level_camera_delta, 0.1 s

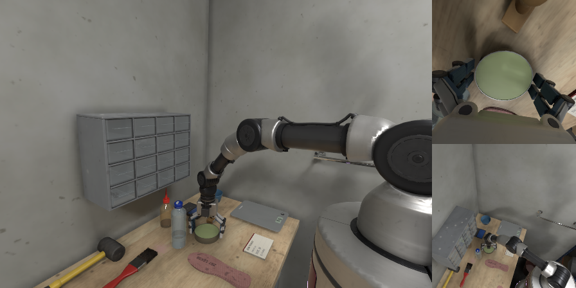R -23 562 795, 0 100 0, 98 0 -20, 120. Camera 575, 1 19 98, 100 -3 0

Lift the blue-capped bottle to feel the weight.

R501477500501499501500
